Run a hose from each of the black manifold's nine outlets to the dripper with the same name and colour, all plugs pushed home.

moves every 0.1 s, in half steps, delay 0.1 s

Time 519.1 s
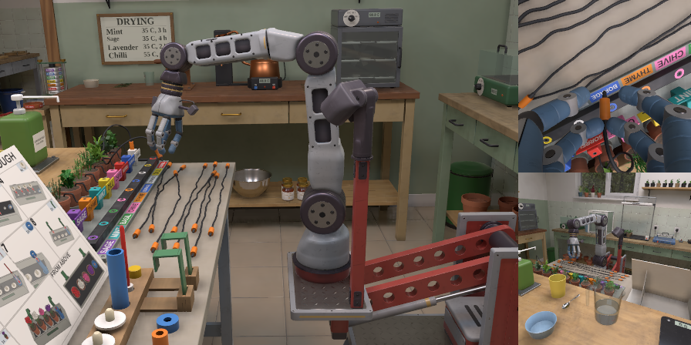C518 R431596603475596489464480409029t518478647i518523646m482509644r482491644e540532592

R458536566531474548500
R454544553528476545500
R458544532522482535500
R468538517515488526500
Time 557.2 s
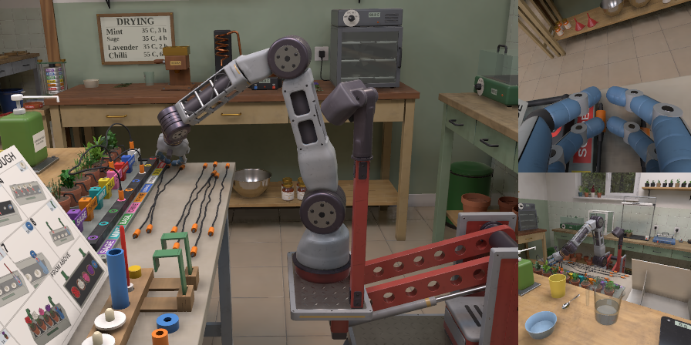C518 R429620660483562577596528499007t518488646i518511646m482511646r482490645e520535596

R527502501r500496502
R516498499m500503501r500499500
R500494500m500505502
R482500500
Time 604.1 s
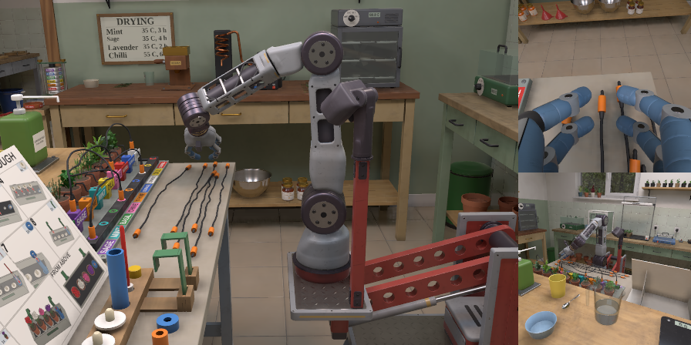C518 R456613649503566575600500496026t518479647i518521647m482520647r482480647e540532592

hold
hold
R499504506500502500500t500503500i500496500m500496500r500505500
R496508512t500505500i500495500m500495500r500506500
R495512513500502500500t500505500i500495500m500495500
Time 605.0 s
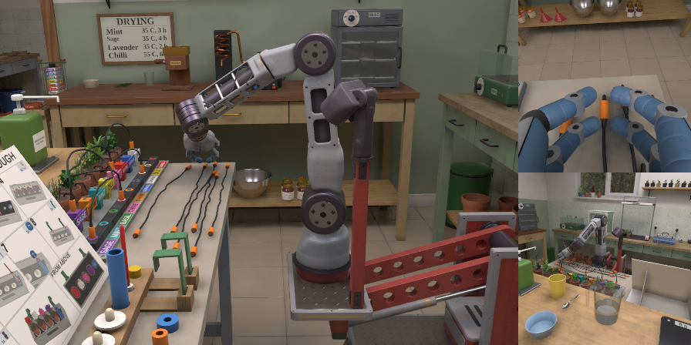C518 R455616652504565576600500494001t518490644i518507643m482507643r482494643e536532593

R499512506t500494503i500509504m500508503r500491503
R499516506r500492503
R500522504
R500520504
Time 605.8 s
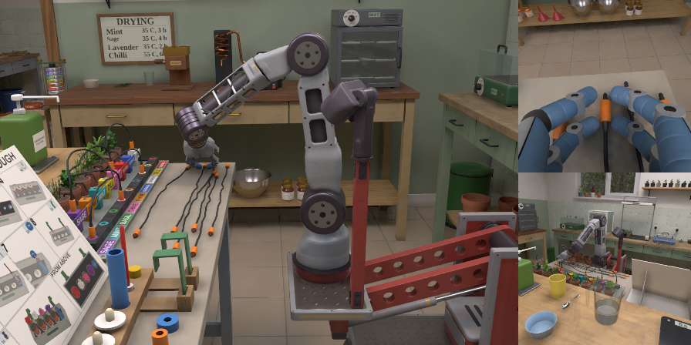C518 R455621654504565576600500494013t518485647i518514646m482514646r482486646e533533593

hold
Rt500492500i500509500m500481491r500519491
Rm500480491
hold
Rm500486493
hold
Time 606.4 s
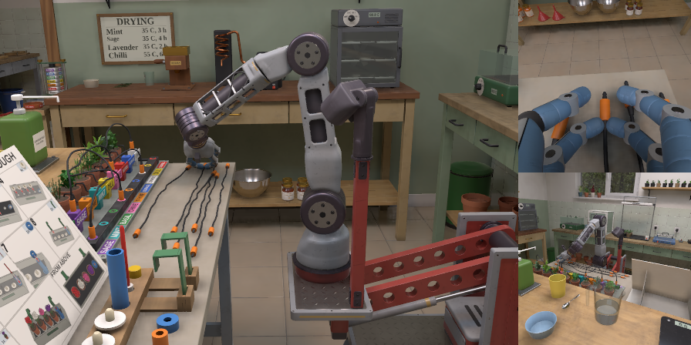C518 R455622654504565576600500494028t518478647i518522646m482509644r482491644e533533593

hold
hold
Rr500513494
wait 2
R500486500
R498470499499502502500
R492448498494508508500
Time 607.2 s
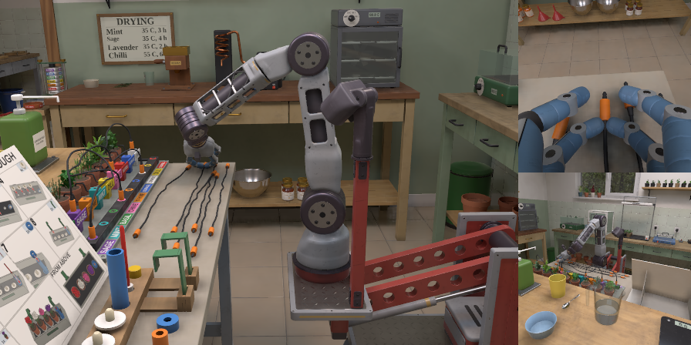C518 R455620654504565576600500494030t518477647i518523646m482509644r482491644e533533593

R488436498486516518500
R481428497475528530500
R475430496469536538500
R465434493466540543500
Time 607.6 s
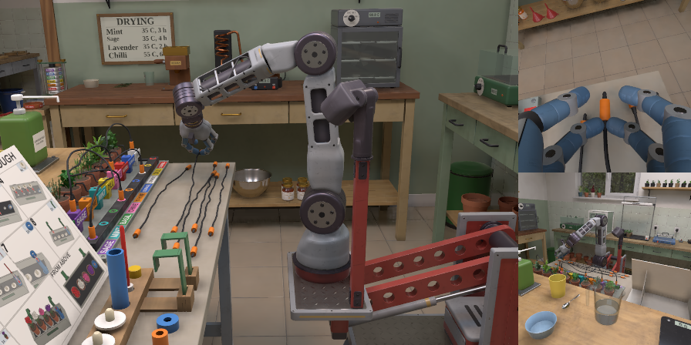C518 R452608653504574567597513479030t518477647i518523646m482509644r482491644e537532593

R460440490465542545500
R455446487463542544500
R450454487463540544500
R445460484463540544500
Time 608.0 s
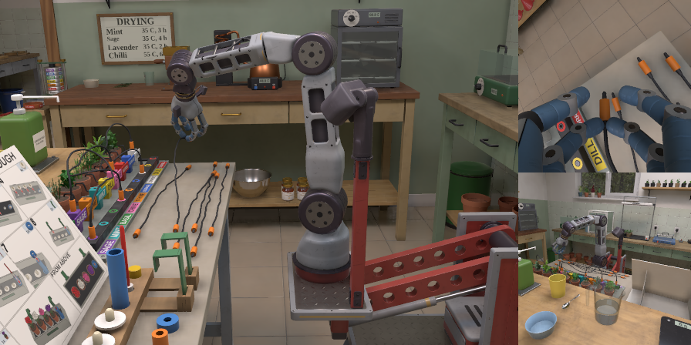C518 R443597650496589546579531447030t518477647i518523646m482509644r482491644e537532594

R441466482463540544500
R436474480463540544500
R433480480463540544500
R432490480463540544500
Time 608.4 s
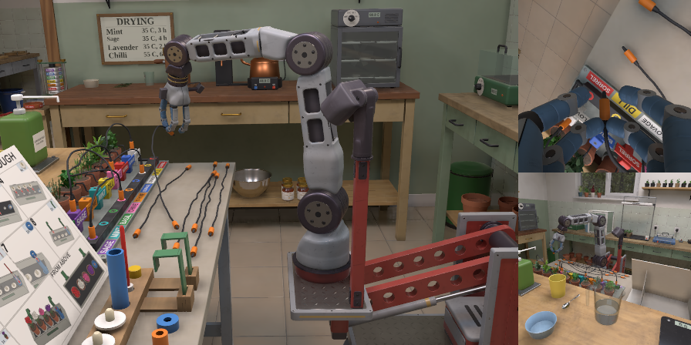C518 R429590645476594524546533417030t518477647i518523646m482509644r482491644e532533596

R429496480465540545500
R427506479465540545500
R424514480463540544500
R430526483465538540500
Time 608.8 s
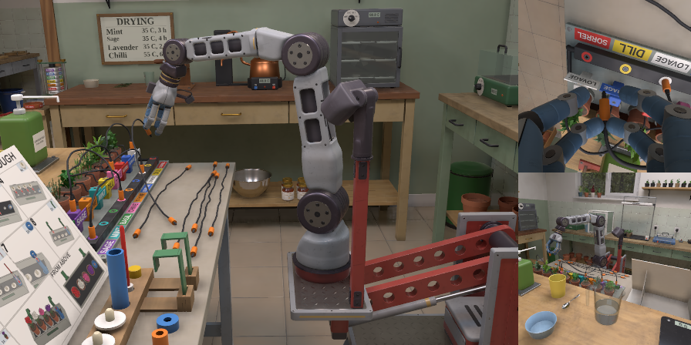C518 R414591641453588512511519402030t518477647i518523646m482509644r482491644e530533597

R435534486469534538500
R449536489477526531500
R464532495483520523500
R483518498491510513500
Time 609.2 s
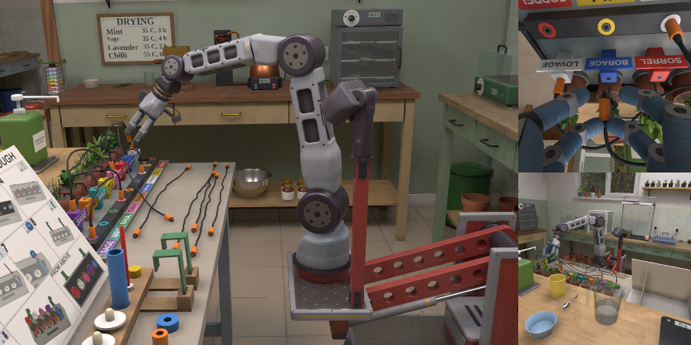C518 R402597639437578508489502401030t518477647i518523646m482509644r482491644e528533598

hold
hold
hold
hold
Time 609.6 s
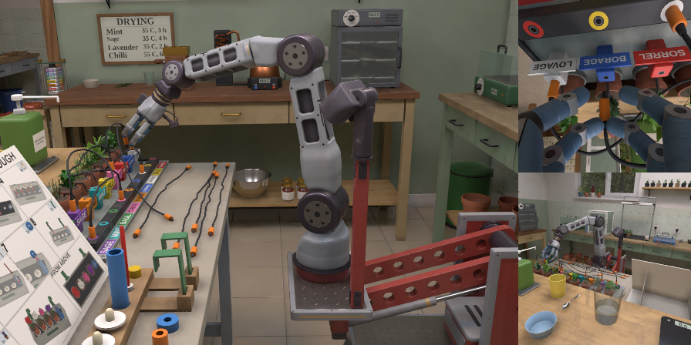C518 R401597638436576508488500401030t518477647i518523646m482509644r482491644e528533598

hold
hold
R501500498
hold
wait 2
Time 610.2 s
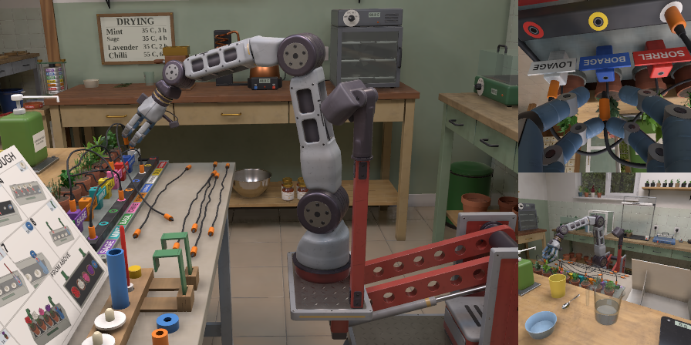C518 R402597638436576508488500401030t518477647i518523646m482509644r482491644e528533598

R496518498500500504500
R493536496498500508500
R495536497498500508500
R498522499
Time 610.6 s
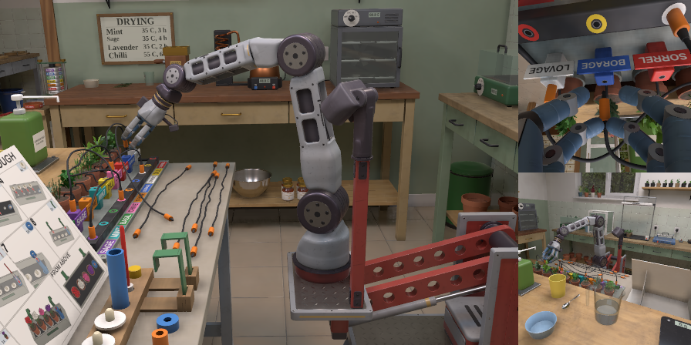C518 R401602638433574507488498401030t518477647i518523646m482509644r482491644e528533598

R500514500
R500516500
hold
hold
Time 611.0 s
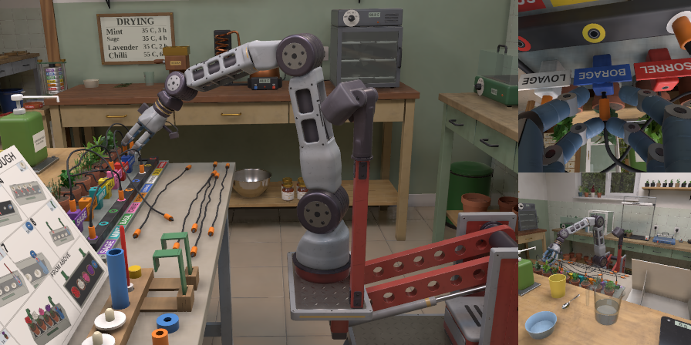C518 R401604638432573507488498401030t518477647i518523646m482509644r482491644e528533598

hold
R500512500
R500518500
R500524500
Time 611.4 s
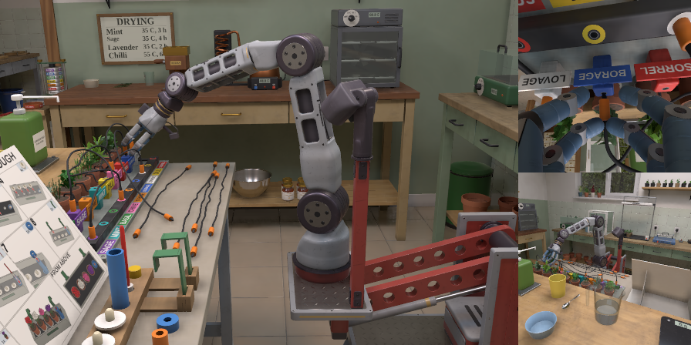C518 R401605638432573507488498401030t518477647i518523646m482509644r482491644e528533598

R500528500
R500532500
R498538499
R498536499498500495500
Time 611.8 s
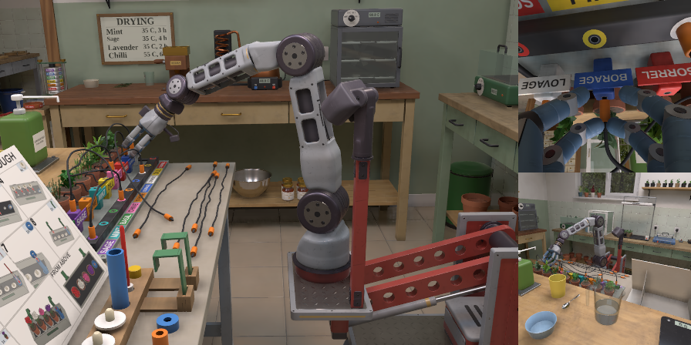C518 R401606638431572508488499401030t518477647i518523646m482509643r482491643e527533598

hold
hold
R498510499
R498496499
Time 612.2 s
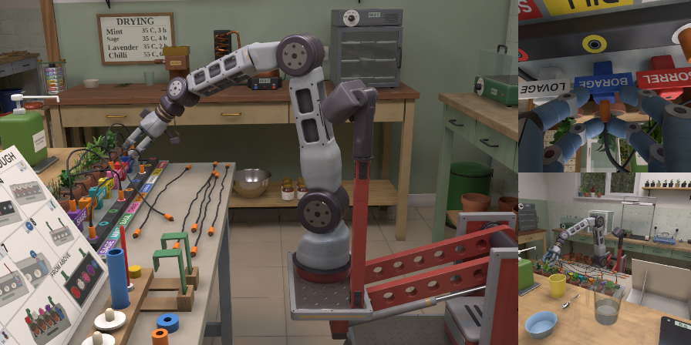C518 R401607638431572508487499401030t518477647i518523646m482509643r482491643e527533598

R497494501
R497494501
hold
hold
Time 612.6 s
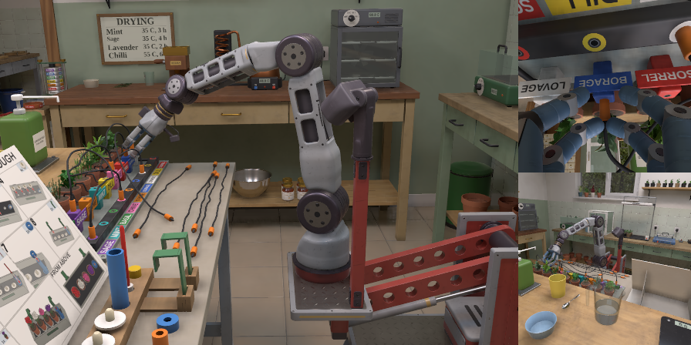C518 R401607638432573507488498401030t518477647i518523646m482509644r482491644e527534599

Rt500488500i500510500m500505499r500494499
Rt500470500i500521502m500511500r500489500
Ri500521502m500516503r500484503
Ri500520500m500520504r500480504
Ri500514498m500522504r500478504
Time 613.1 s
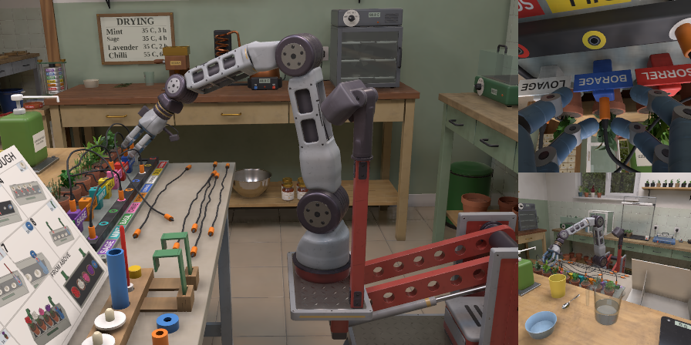C518 R401606638432573507488498401069t518454647i518539648m482517644r482483644e527534599

Rm500521502r500480502
Rm500520500r500480500
Rm500517499r500483499
hold
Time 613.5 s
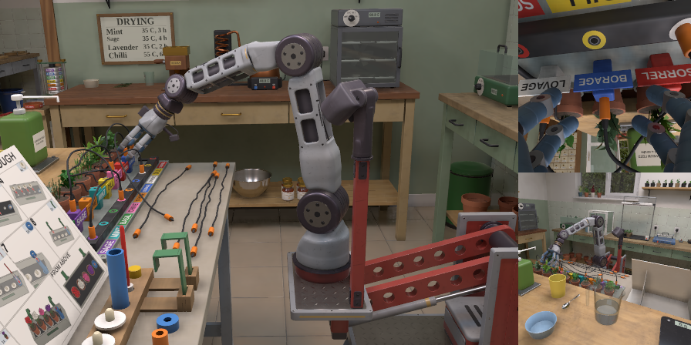C518 R401606638432573507488498401089t518448647i518552647m482541648r482459648e527534599

hold
hold
hold
hold
R516484495t500506500i500496500m500496500r500502500
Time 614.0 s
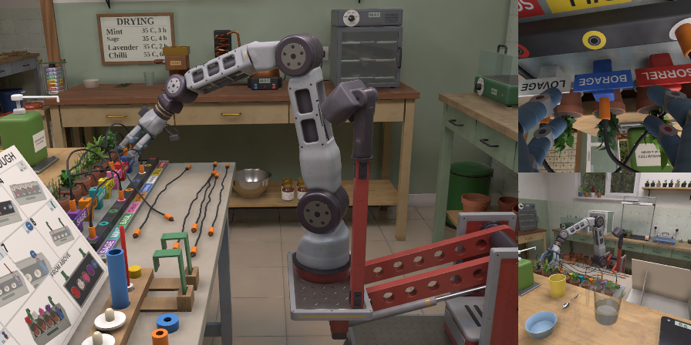C518 R401606638432573507488498401089t518448647i518553646m482552647r482448647e527534599

R533466488t500510500i500492500m500493500r500506500
R557444474497502494500t500512500i500489500m500490500r500509500
R571438456491506486500t500509500i500488500m500489500r500511500
R578436430485510476500i500488500m500488500r500511500
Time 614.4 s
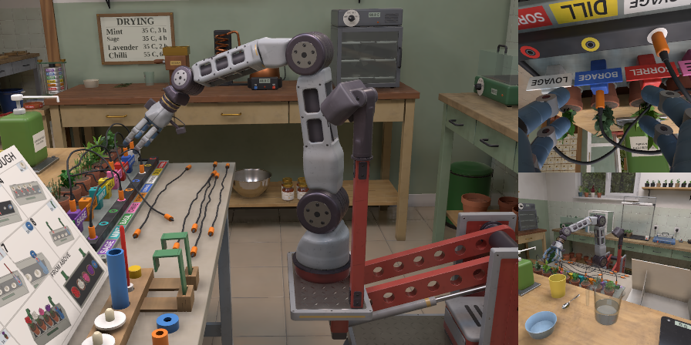C518 R409599634434575507487497401071t518458647i518545646m482545647r482454647e534533596

R575446411479514464500t500503500i500488500m500488500r500511500
R567460395473520452500t500504500i500488500m500488500r500512500
R558472386468522445500t500507500i500488500m500488500r500512500
R549486379466524441500t500510500i500488500m500488500r500512500
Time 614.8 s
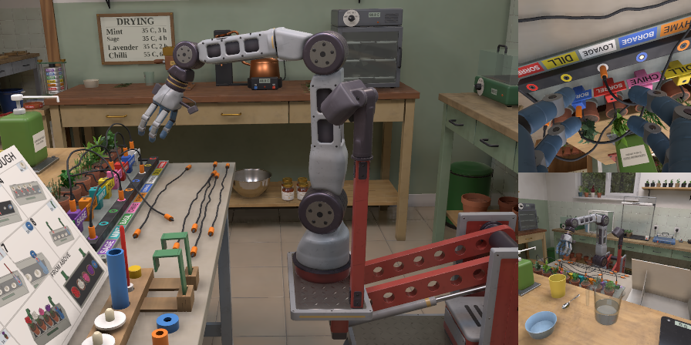C518 R424589616456590501473488404052t518463647i518531646m482531647r482467647e543532592

R542498378466524441500t500511500i500495500m500495500r500507500
R536510377466522441500t500511500i500495500m500495500r500506500
R529518377466522441500t500504499i500494499m500494499r500507498
R522530378464524440500t500515495i500475491m500474491r500526491
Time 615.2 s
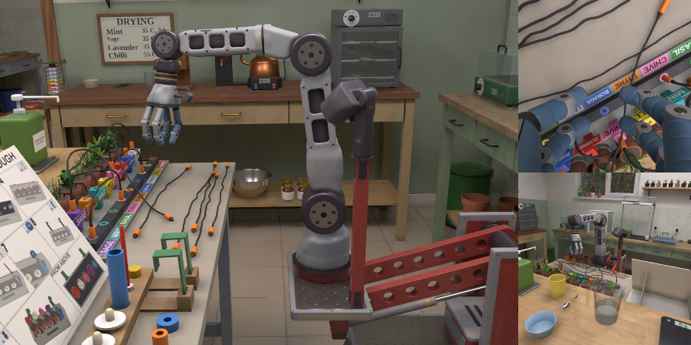C518 R433589592492598484452482414031t518476647i518523646m482523647r482476647e534532593

R518538381464524440500t500502500i500499500m500499500r500502500
R514550383463524442500t500508498i500491497m500491497r500509497
R511558390465522443500t500496502i500512504m500512504r500489504
R507570402466522445500
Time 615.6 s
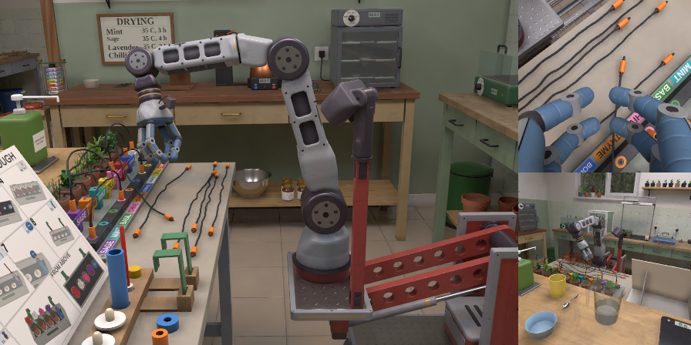C518 R439598565529586458430489429013t518483645i518512644m482512644r482488644e515536592

R503578418470520450500t500496502
R500574445476518460500r500496501
R497564471482512470500
R498538490488508484500
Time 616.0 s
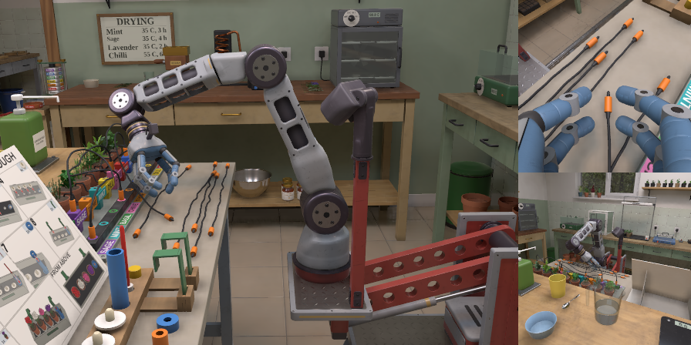C518 R440611553545567441421499439025t518479647i518520646m482520646r482480647e502541591

hold
hold
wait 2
R501504494t500504500i500498500m500497500r500503500
R503510490t500506500i500496500m500495500r500505500
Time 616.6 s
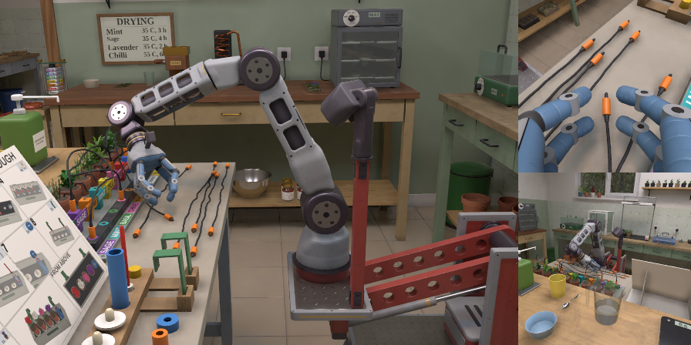C518 R440613552545564438419500441025t518479647i518520646m482520646r482480647e500541592

R506514489
R505512491i500496500r500504500
R504512493t500504499i500496499m500495499r500505499
R504512493t500509496i500489496m500488495r500512495
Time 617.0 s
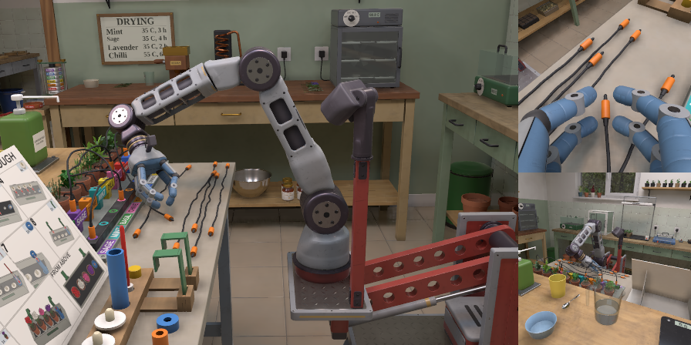C518 R440615550545564438420500441016t518485647i518517646m482516646r482484647e500541591

R503512495501500498500t500499500i500499500m500500501r500500501
R503512495t500497501m500503501r500497501
R502518496
R503522495
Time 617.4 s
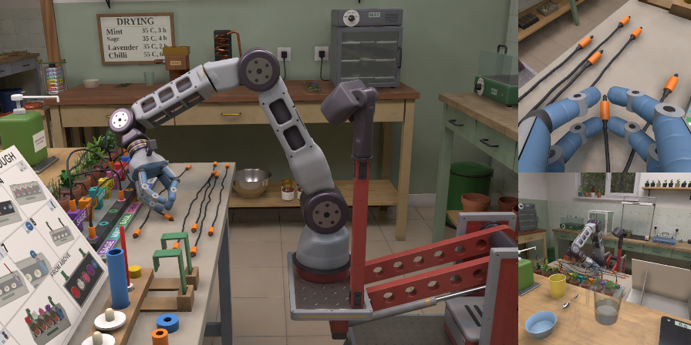C518 R441618549546564438420501441009t518487646i518512645m482512646r482488646e500541590

R502522496i500501501
R501516498
R500508500
hold
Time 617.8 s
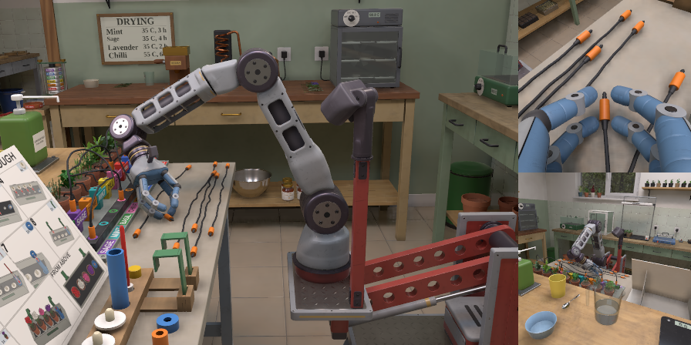C518 R441621549546564438420501441013t518485647i518515647m482515646r482485646e499542590

hold
Rt500492500i500508500m500481491r500519491
R500506500m500480491r500520491
hold
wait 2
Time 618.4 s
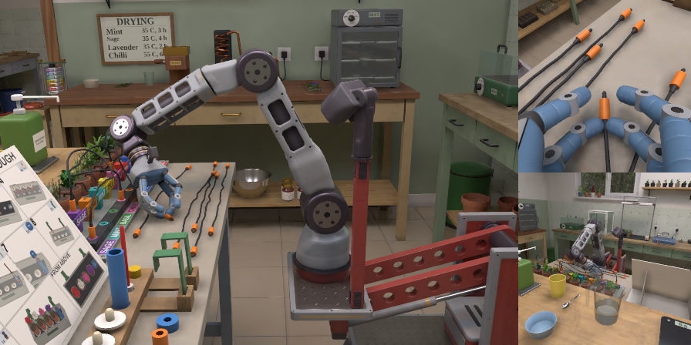C518 R441622549546564438420501441027t518478647i518521647m482509644r482491644e499542590

hold
hold
Rr500514493
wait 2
R500484500
R500464504501500503500
R499440515507496513500
R498428526514488525500
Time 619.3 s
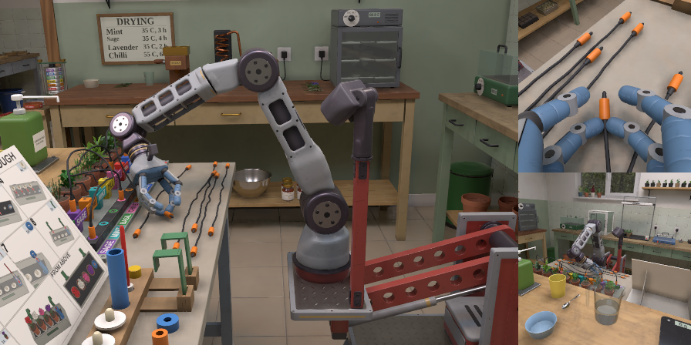C518 R441619549546565439420500441029t518477647i518523647m482509644r482491644e500541590

R497422539521480541500
R497426553529474552500
R495436565533472558500
R489448571533472561500
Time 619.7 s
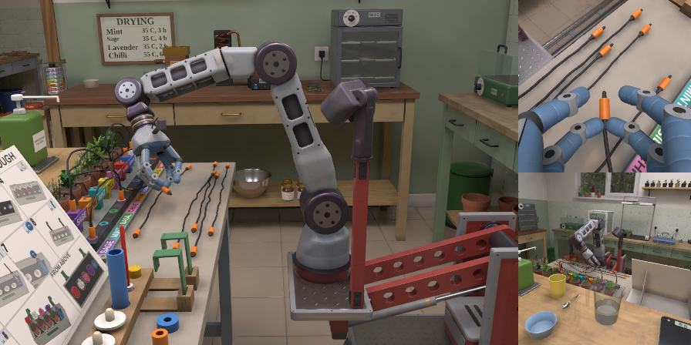C518 R440605557533582453429490431029t518477647i518523647m482509644r482491644e513537590

R485460580533472561500
R481470583533472561500
R475482586534472559500
R469492588534472559500
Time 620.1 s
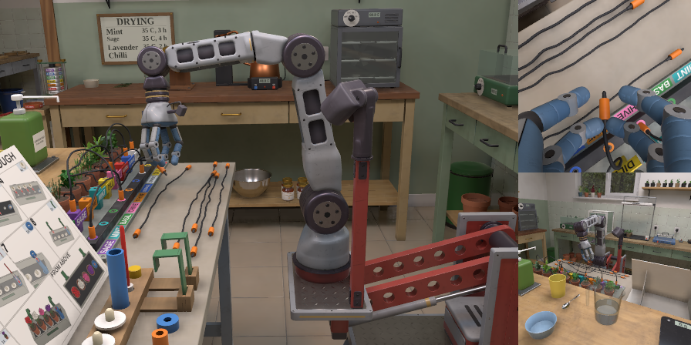C518 R437597573502597477450481415029t518477647i518523647m482509644r482491644e530533591

R461506586535472562500
R454518582535472562500
R446534571533472558500
R445544557529476552500
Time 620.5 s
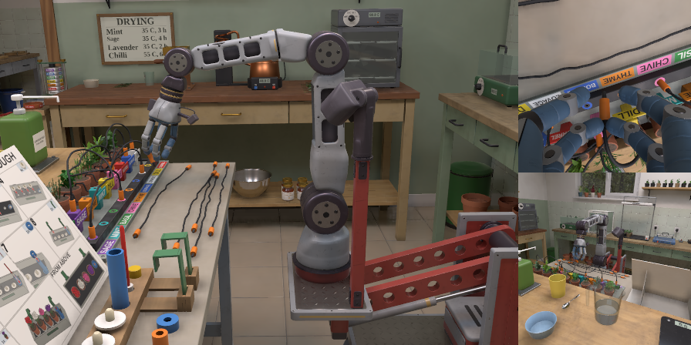C518 R428597591464593496476487404029t518477647i518523647m482509644r482491644e545532592

R452548536523482542500
R463540519517486532500
R478526507
R492512502503498506500
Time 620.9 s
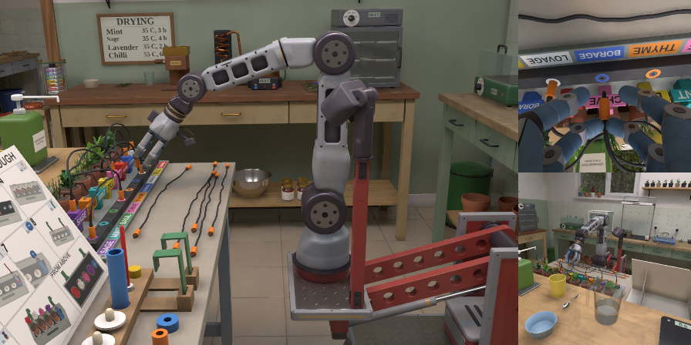C518 R417605599437577504493499400029t518477647i518523647m482509644r482491644e548532591

hold
hold
hold
R501516498501500503500
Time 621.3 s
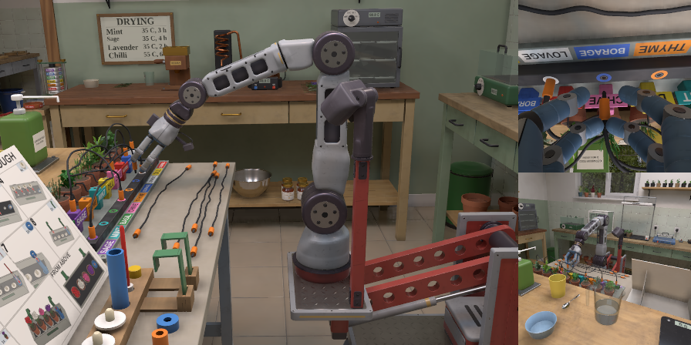C518 R416606599436577504493500400029t518477647i518523647m482509644r482491644e548532591

R501532498502500505500
R501532498
R502522501
R500516500
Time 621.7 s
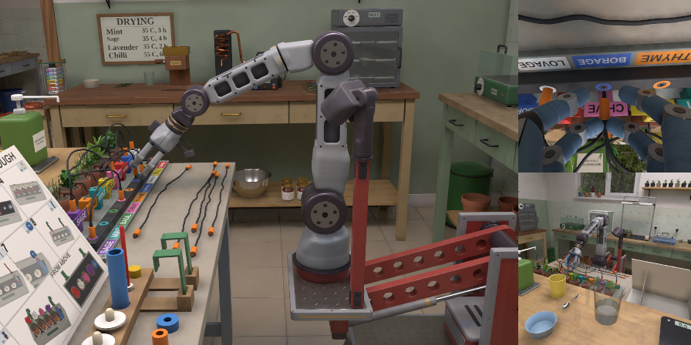C518 R417610599434575505494500400029t518477647i518523647m482509644r482491644e547532591

R500514500
R500508500
hold
hold
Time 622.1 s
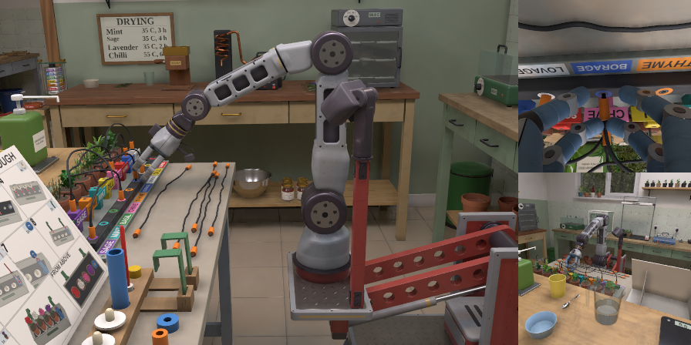C518 R417612599434575505493500400029t518477647i518523647m482509644r482491644e547532592

hold
hold
hold
hold
hold
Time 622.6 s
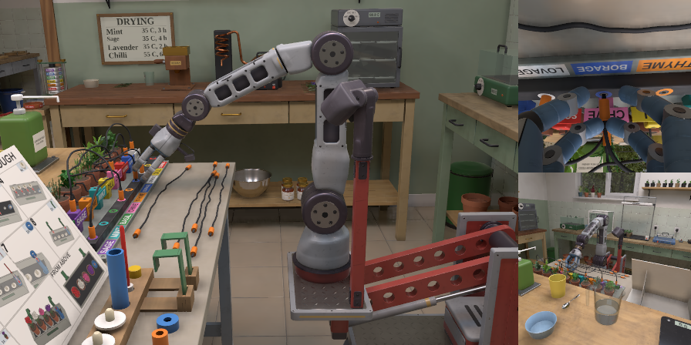C518 R417613599434575505493500400029t518477647i518523647m482509644r482491644e547532591

hold
hold
R497510501
R496516500
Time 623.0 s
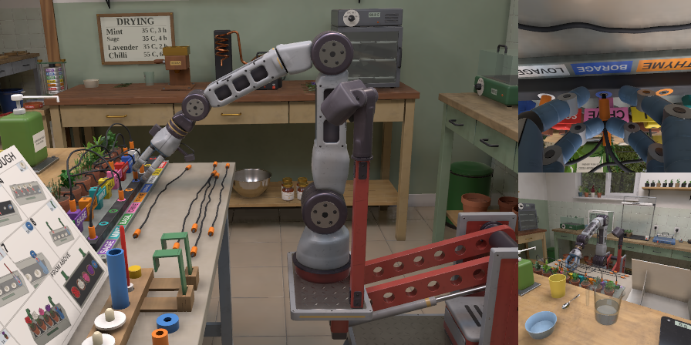C518 R417613599434575505493500400029t518477647i518523647m482509644r482491644e547532592

R497524501
R498526499
R500532500
R500536500
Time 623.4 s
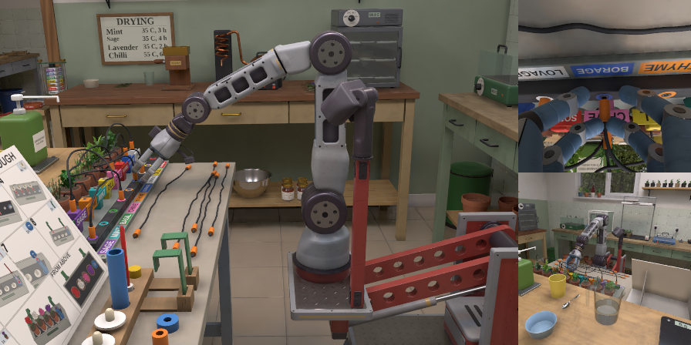C518 R416614599432574505493500400029t518477647i518523647m482509644r482491643e546532592

R500534500
hold
hold
hold
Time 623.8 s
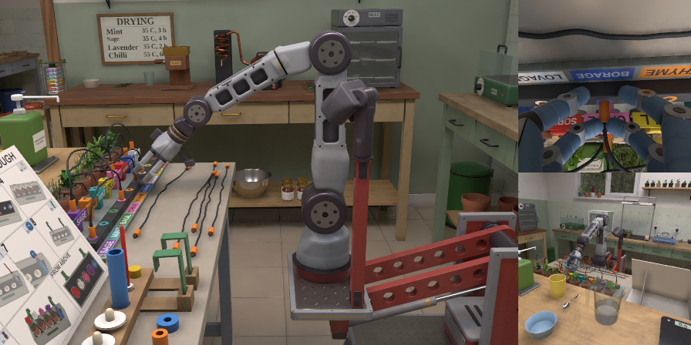C518 R416615599432573505493500400029t518477647i518523647m482509643r482490643e546532592

R498510499
R498496499
R498494499
hold
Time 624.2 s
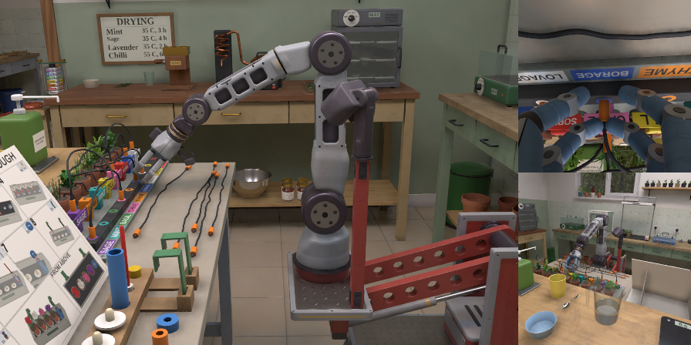C518 R416615599434575505493500400029t518477647i518523647m482508644r482490644e546532592

R497496501
hold
hold
R498498499t500502500i500498500m500515503r500487503
